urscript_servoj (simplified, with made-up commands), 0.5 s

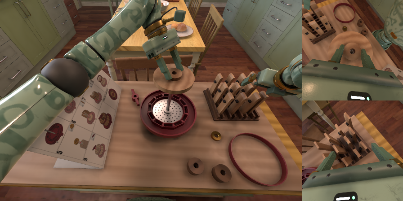R joints 56 73 -43 119 79 -99 96, 534 -421 194, 52 -23 -82, -42 -91 -1, 110. L joints 90 -3 -51 52 147 -135 -27, 522 -70 277, -46 -46 -76, -70 71 -1, 51. Torso joints 238. Base. Head 1 51. Camera 186 1 546, 62 1 -78, 2 -100 0
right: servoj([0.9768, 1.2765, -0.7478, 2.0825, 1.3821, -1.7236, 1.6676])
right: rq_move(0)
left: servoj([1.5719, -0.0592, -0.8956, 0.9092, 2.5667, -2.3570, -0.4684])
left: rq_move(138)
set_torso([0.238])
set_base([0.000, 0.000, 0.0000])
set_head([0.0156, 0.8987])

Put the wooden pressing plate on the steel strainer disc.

left: servoj([1.5475, -0.0562, -0.8999, 0.9247, 2.5410, -2.3451, -0.4762])
left: rq_move(161)
set_base([0.000, 0.000, 0.0003])
